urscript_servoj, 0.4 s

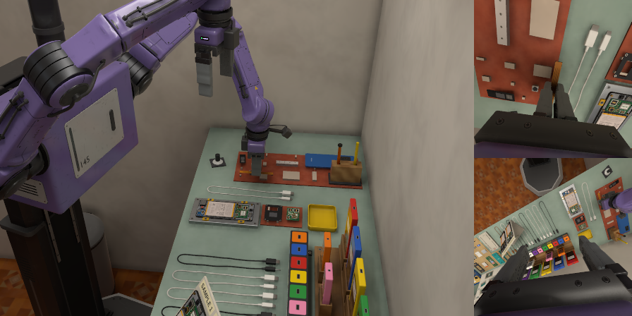R joints 143 -2 76 58 93 134 -168, 419 60 493, 0 0 -100, 0 100 0, 94. L joints 147 42 -6 119 -55 -40 -124, 399 374 48, 0 1 -100, 29 -96 -1, 10. Torso joints 749. Base. Camera 837 -819 955, -32 76 -56, 92 39 0
servoj([2.4902, -0.0332, 1.3232, 1.0203, 1.6305, 2.3336, -2.9397]) # right
rq_move(0) # right
servoj([2.5635, 0.7360, -0.0999, 2.0852, -0.9513, -0.6945, -2.1664]) # left
rq_move(227) # left
set_torso([0.749])
set_base([0.000, 0.000, 0.0000])

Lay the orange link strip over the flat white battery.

servoj([2.4621, 0.4227, 0.1247, 2.2508, -1.0002, -0.5225, -1.7995]) # left
rq_move(234) # left
set_base([0.000, 0.000, -0.0003])
